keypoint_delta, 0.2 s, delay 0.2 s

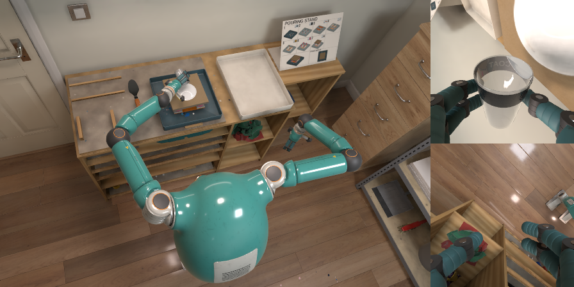R 586 1437 770, -1 100 0, -45 0 -89, 48, tips 0 -33 145, 12 32 146, -12 32 146. L -13 1285 1036, 35 35 87, -63 78 -5, 44, tips 0 31 145, 12 -30 146, -12 -30 147. Base. Camera 1476, 11 88 46, 99 -13 0

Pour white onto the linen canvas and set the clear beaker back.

R500500500498500496502500504t500500500i500500500m500500500 L486508507530497488470504510t500490497i500508498m500508499
